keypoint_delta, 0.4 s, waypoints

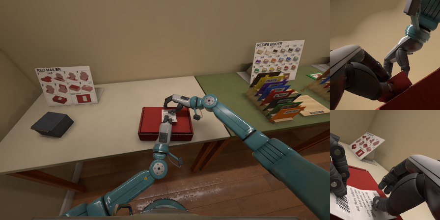R 17 469 429, -57 82 6, -66 -50 56, 17, tips 17 33 123, 21 65 125, 4 65 125. L 22 464 344, 17 42 89, 0 91 -42, 0, tips 14 -42 123, 20 -52 126, 5 -52 125. Base. Head 0 48. Camera 566, 0 74 67, 100 0 0

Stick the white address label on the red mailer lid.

R499505500510508493493495508t495487503i500500500m500500500 L500500501500505497500497501t500503500i501496500m500496500 B500500500 E499500
